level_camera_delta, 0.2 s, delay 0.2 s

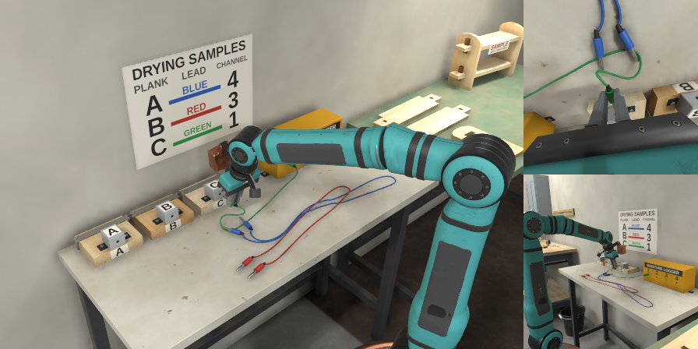R -75 859 1174, -21 95 24, -75 0 -66, 12. Camera 919, 0 55 84, 100 -1 0

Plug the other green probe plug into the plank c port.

R489500511501501501488
